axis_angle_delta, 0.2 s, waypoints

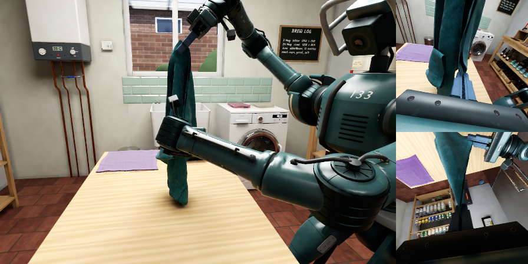R 534 -171 1285, 67 6 -74, -4 100 4, 3. L 519 -87 1036, -24 -91 -33, -97 25 1, 3. Base. Camera 588 562 1230, -14 -96 -26, -99 14 1

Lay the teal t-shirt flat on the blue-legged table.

right position: 0.3 0.0 0.2; rotation: 0.99 0.12 0.00 1.4; gripper: 0.0
left position: -0.3 1.4 1.2; rotation: 0.72 0.09 0.69 2.9; gripper: 0.0
base: 0.0 0.0 0.0
